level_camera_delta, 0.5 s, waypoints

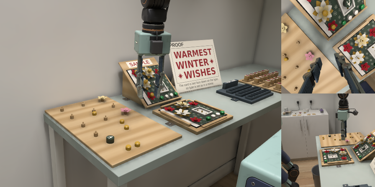R 37 275 798, -1 100 2, 97 0 26, 42. Base. Camera 363, 1 34 94, 100 -4 0

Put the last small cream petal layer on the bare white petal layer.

R365515567503448502500 B500500500
